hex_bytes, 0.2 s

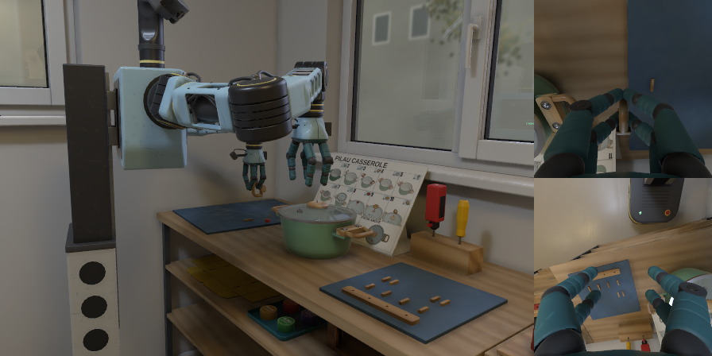R 95 157 972, 0 100 0, -37 0 93, 65, tips 19 -41 131, 19 40 131, -19 40 131, -19 -40 131. L -43 283 1539, 0 100 0, -46 0 89, 0, tips 19 6 131, 19 -6 131, -19 -6 131, -19 8 130. Base. Camera 446, 0 16 99, 100 -1 0

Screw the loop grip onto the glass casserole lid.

8008008008008008006B980080080080080080080080080080080080087094A821800800800FFF800800800800800800800800800800800800800800800
